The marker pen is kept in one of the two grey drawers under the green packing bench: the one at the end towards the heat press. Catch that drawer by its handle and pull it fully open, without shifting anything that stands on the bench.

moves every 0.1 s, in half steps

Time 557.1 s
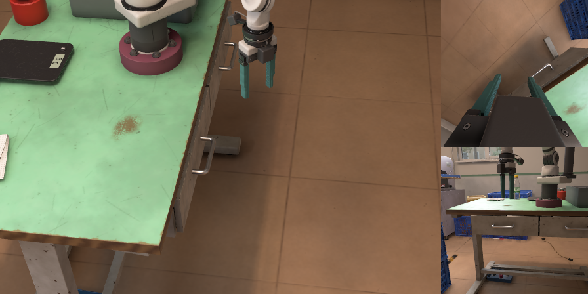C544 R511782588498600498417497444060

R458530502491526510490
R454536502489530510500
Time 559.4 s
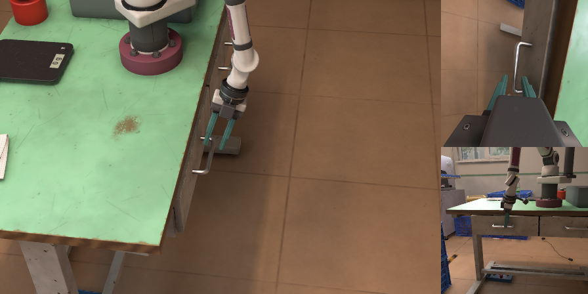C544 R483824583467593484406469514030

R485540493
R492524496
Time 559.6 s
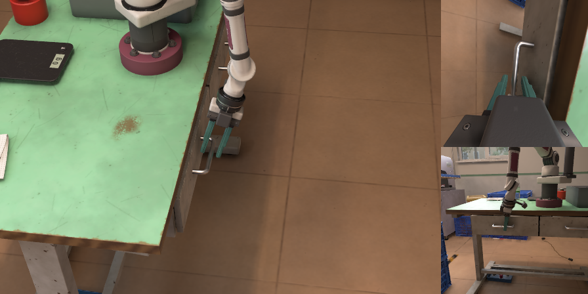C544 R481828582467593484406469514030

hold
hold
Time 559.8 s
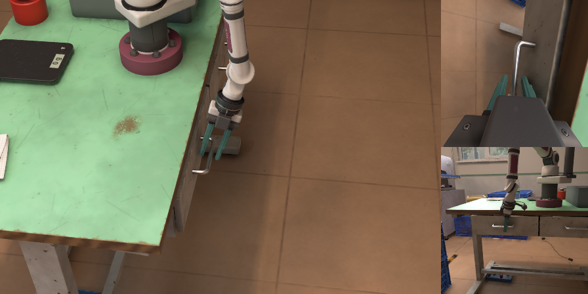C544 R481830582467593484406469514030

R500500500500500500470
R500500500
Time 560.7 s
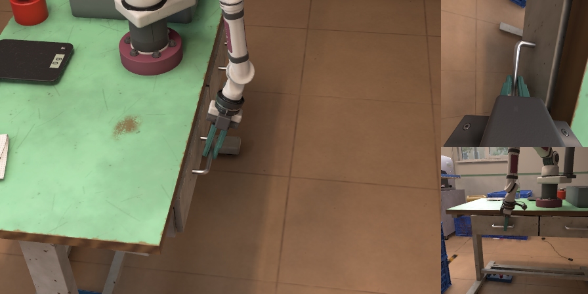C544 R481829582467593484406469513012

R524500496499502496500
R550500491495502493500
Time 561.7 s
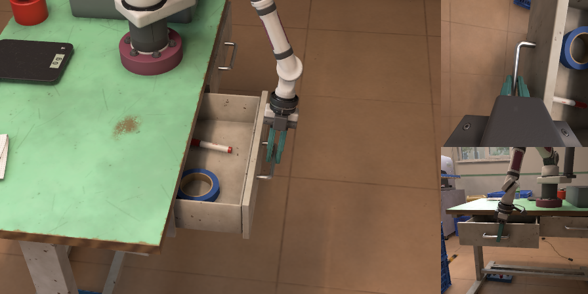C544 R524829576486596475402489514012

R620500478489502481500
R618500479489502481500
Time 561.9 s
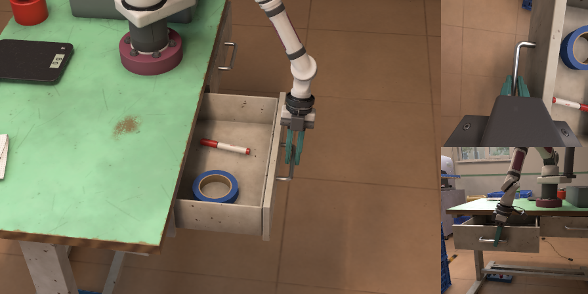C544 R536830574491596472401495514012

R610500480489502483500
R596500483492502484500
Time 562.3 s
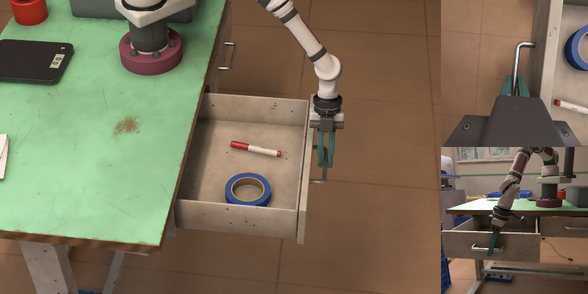C544 R555829571500595468401505514012

R547500489495502491500
R537500491495502493500
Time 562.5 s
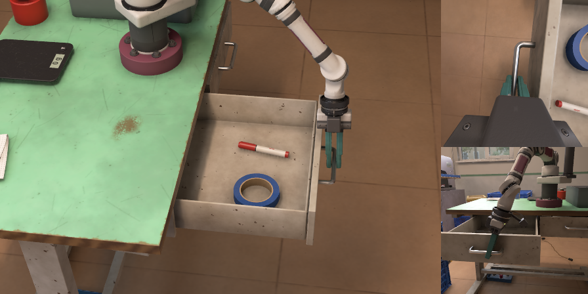C544 R559829570502594466401507514012

R527500492
R519500495498502494500
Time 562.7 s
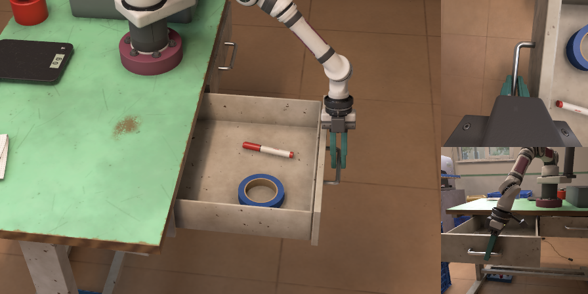C544 R562829570503594466401508514012

hold
hold
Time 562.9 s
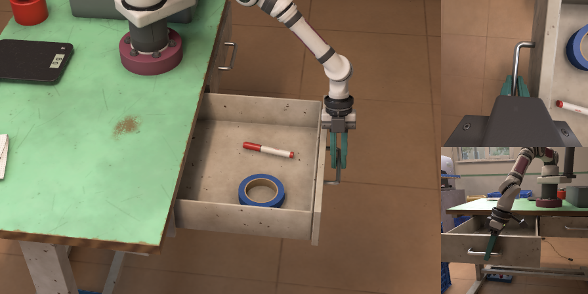C544 R562829570503594466401508514012

R509500497497500497512
R506498498
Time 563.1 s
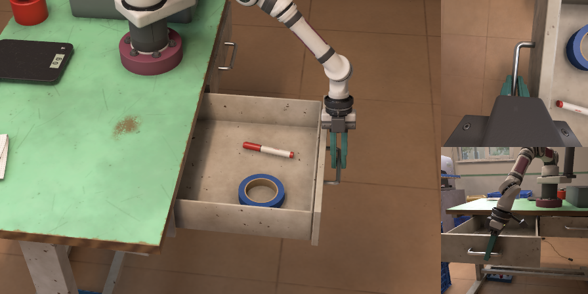C544 R562829570503594465401508514012

R504492501499502496500
R499486504
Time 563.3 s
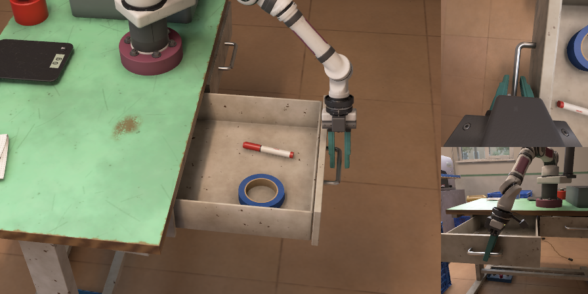C544 R562829570504593465402510514024

R500464513
R503444520
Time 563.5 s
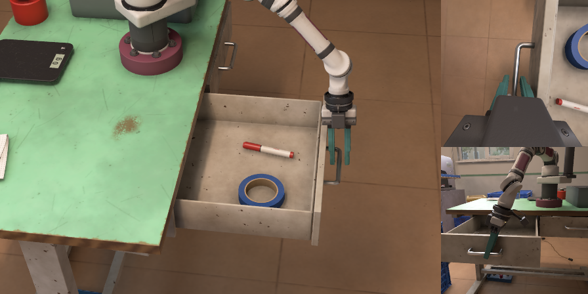C544 R562825571504593465402510515024

R512424528
R522410531500500500540
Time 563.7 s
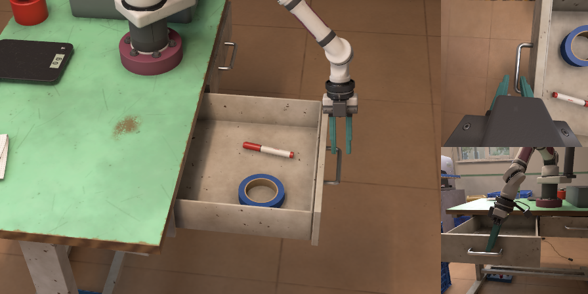C544 R563817574505593465402511515024

R529414528500500500540
R532428523501500502540
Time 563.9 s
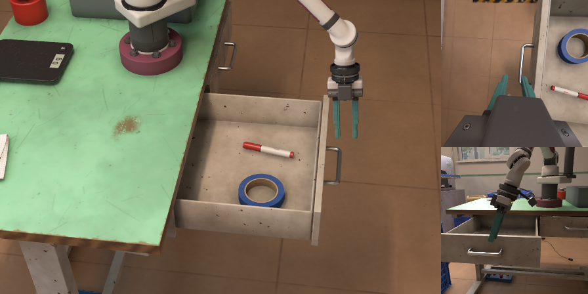C544 R566808577505593464402511514036

R527448516501500502540
R520468510500500500529
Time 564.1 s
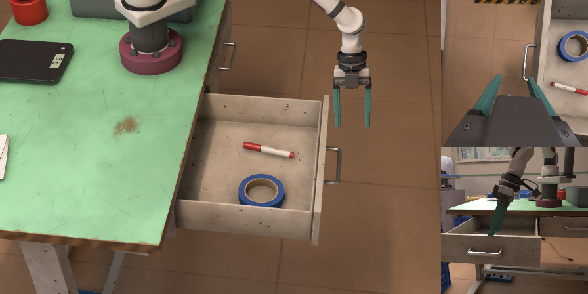C544 R569802579504593465402510515064

R512484504
hold
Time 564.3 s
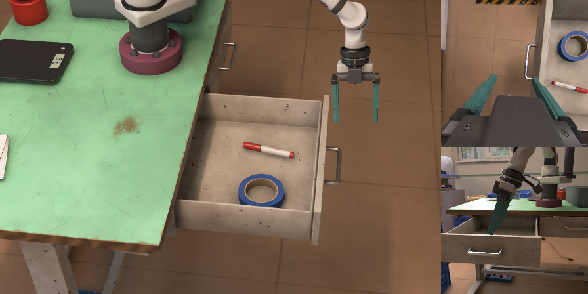C544 R571800579505593464402511515080

hold
hold
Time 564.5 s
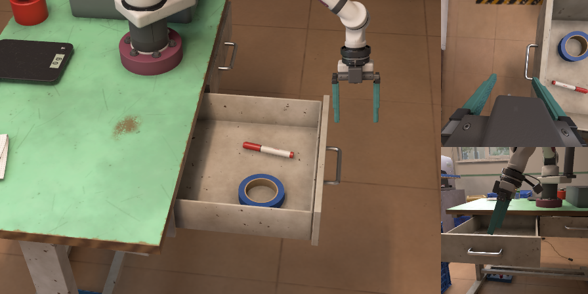C544 R571800579505593464402511515080

hold
hold
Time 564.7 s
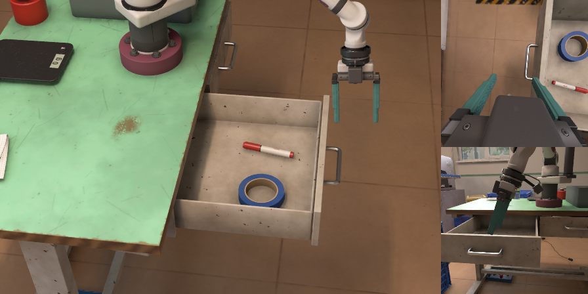C544 R571800579505593464402511515080

hold
hold
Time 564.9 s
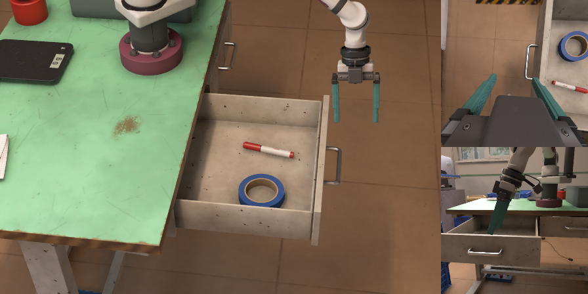C544 R571800579505593464402511515080

hold
hold
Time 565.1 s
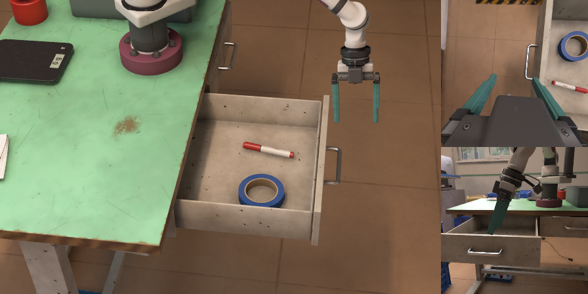C544 R571800579505593464402511515080

done
